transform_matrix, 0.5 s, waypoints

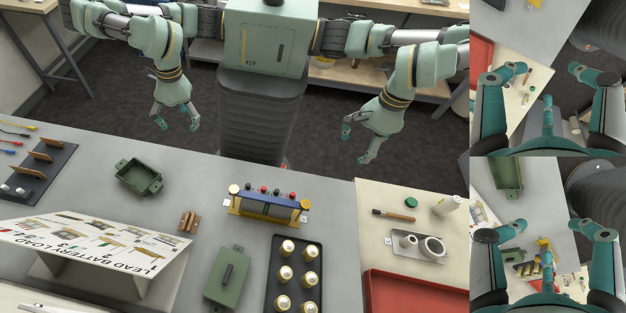R 408 -189 249, 1 0 -100, -64 77 0, 74, tips 0 -45 147, 39 23 147, -39 22 146. L 392 305 260, 0 0 -100, -52 -86 0, 74, tips 0 45 147, 39 -22 147, -39 -22 147. Base. Camera 859 58 776, -56 -11 -82, -22 98 2
right matrix: -0.770 -0.638 0.009 0.408 -0.638 0.770 0.004 -0.189 -0.009 -0.003 -1.000 0.249; gripper: 0.074; thumb: 0.000 -0.045 0.147; index: 0.039 0.023 0.147; middle: -0.039 0.022 0.146
left matrix: 0.857 -0.516 0.003 0.392 -0.516 -0.857 -0.001 0.305 0.003 -0.001 -1.000 0.260; gripper: 0.074; thumb: 0.000 0.045 0.147; index: 0.039 -0.022 0.147; middle: -0.039 -0.022 0.147
base: 0.000 0.000 0.000

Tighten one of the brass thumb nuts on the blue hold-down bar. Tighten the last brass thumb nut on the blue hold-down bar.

right matrix: -0.673 -0.739 0.000 0.382 -0.739 0.673 0.004 -0.234 -0.003 0.002 -1.000 0.266; thumb: 0.000 -0.046 0.147
left matrix: 0.881 -0.474 0.001 0.382 -0.474 -0.881 -0.001 0.312 0.002 0.000 -1.000 0.267; gripper: 0.075; thumb: 0.000 0.046 0.147; index: 0.039 -0.023 0.147; middle: -0.039 -0.023 0.147
